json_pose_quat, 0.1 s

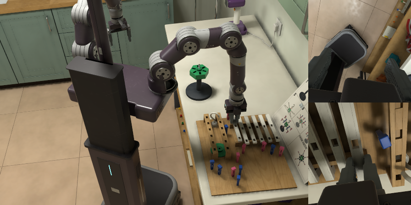R 217 -487 74, 0 0 -100, -46 89 0, 17. L 412 218 273, 0 0 -100, 64 -77 0, 94. Base. Camera -1031 -707 1363, 65 34 -68, 40 -91 -7
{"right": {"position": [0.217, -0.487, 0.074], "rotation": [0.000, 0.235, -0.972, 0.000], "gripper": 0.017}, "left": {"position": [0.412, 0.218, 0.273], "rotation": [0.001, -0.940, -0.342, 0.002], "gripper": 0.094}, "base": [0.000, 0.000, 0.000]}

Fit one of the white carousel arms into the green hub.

{"right": {"position": [0.224, -0.477, 0.116], "rotation": [0.001, 0.235, -0.972, -0.003], "gripper": 0.000}, "left": {"rotation": [0.000, -0.940, -0.342, 0.002]}}
